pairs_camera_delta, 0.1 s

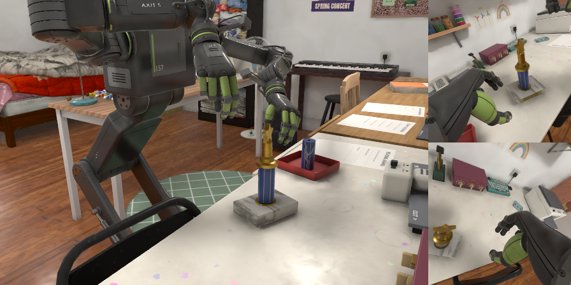R 18 -71 784, 3 95 32, 31 30 -90, 40, tips 15 19 124, 23 74 125, 6 75 125, -10 40 66, -22 39 60. L 164 -10 1006, -23 97 -10, -48 -2 87, 58, tips 15 -10 125, 24 -83 125, 7 -83 125, -10 -40 66, -21 -40 59. Base. Camera 1211, -2 -95 -32

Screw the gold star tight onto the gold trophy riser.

done
